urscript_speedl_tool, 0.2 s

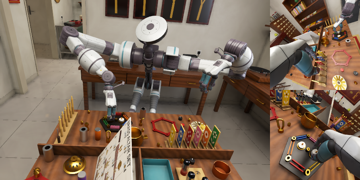R -102 668 943, 0 100 0, 13 0 -99, 25, tips 22 40 154, 31 84 156, 5 86 156. L 434 381 858, 0 100 0, 84 0 55, 38, tips 21 -29 153, 30 -87 155, 5 -87 155. Base. Camera 1475, 4 44 90, 100 -8 0

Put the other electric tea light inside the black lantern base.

speedl(in_tool([0.003, -0.006, 0.019, 0.00, 0.00, 0.00]), a=5) # right
rq_move(233) # right
set_thumb([0.000, 0.000, 0.000]) # right
set_index([0.000, 0.000, 0.000]) # right
set_middle([0.000, 0.000, 0.000]) # right
speedl(in_tool([0.000, 0.000, 0.000, 0.00, 0.00, 0.00]), a=5) # left
rq_move(173) # left
set_thumb([0.000, 0.000, 0.000]) # left
set_index([0.000, 0.000, 0.000]) # left
set_middle([0.000, 0.000, 0.000]) # left
set_base([0.000, 0.000, 0.00])
